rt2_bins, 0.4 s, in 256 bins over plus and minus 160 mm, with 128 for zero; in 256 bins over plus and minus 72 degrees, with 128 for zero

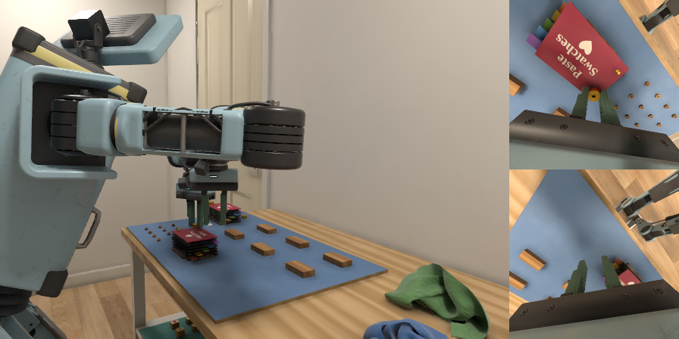R 340 -181 142, 0 0 -100, -86 51 0, 28. L 384 41 78, 0 0 -100, -51 86 0, 20. Base. Camera -22 -947 358, 52 85 -11, 85 -53 1

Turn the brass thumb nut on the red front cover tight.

0 128 128 128 128 128 128 190 128 129 128 128 128 43 254 128 128 128
